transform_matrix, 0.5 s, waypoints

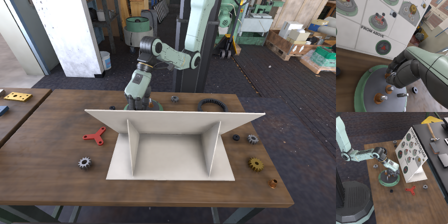R 505 -232 50, 0 0 -100, 93 -37 0, 9, tips 19 41 149, 31 67 151, 9 69 150, -14 52 67. Base. Camera 1006 -88 511, -74 -5 -68, -9 99 4
matrix: 0.370 0.929 0.001 0.505 0.929 -0.370 -0.002 -0.232 -0.001 0.002 -1.000 0.050; gripper: 0.009; thumb: 0.019 0.041 0.149; index: 0.031 0.067 0.151; middle: 0.009 0.069 0.150; ring: -0.014 0.052 0.067
base: 0.000 0.000 0.000

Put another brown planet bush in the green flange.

matrix: 0.370 0.929 0.001 0.510 0.929 -0.370 -0.002 -0.204 -0.002 0.001 -1.000 0.096; gripper: 0.031; thumb: 0.019 0.032 0.148; index: 0.031 0.081 0.150; middle: 0.009 0.080 0.150; ring: -0.014 0.049 0.075
